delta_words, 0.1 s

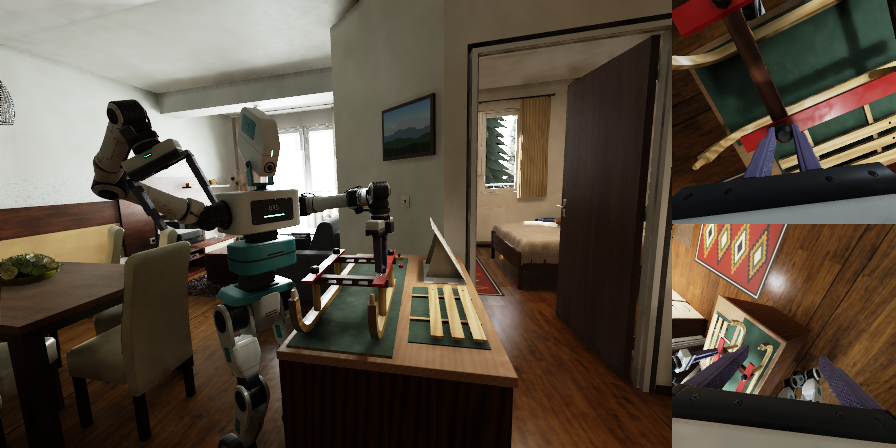R -370 58 754, 41 91 5, -91 42 -9, 128. L 140 297 1017, 0 100 0, 52 0 86, 30. Base. Camera 504, -1 14 99, 100 5 0

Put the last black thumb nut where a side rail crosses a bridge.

L right 1 down 5 tipaway 0 close 29 B500500500
